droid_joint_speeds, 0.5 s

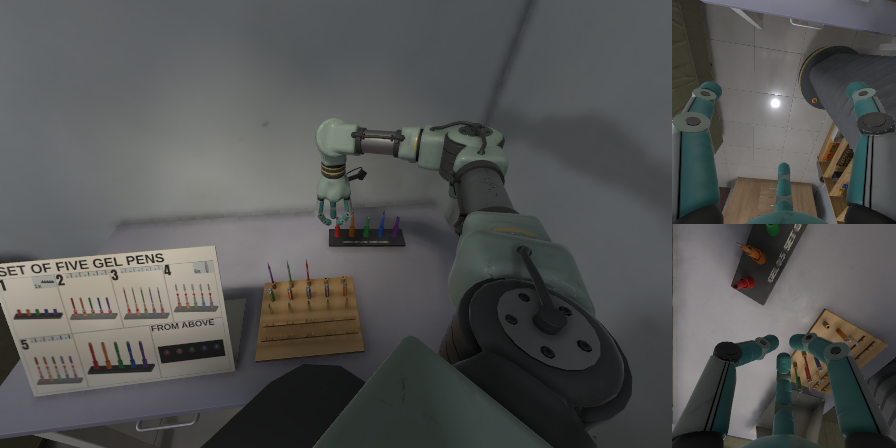R joints 87 65 -93 88 120 -101 -83, 490 -456 171, 0 0 -100, -74 67 0, 16, tips 0 -16 146, 14 8 147, -14 8 147. L joints 109 58 -80 126 -115 133 -67, 359 268 370, 0 1 -100, 0 -100 -1, 142, tips 0 82 147, 71 -41 147, -71 -41 147. Torso joints 373. Base. Head -45 42. Camera 84 -60 664, 52 -52 -67, -71 -71 0

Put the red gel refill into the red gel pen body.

[0.00, -0.19, -0.06, 0.52, -0.10, 0.03, 0.63, 0.89, 0.000, 0.000, 0.000, 0.000, 0.000, 0.000, 0.000, 0.000, 0.000, 0.00, 0.00, 0.00, 0.00, 0.00, 0.00, 0.00, 0.00, 0.000, 0.000, 0.000, 0.000, 0.000, 0.000, 0.000, 0.000, 0.000, 0.000, 0.000, 0.000, 0.000, 0.00, 0.00]
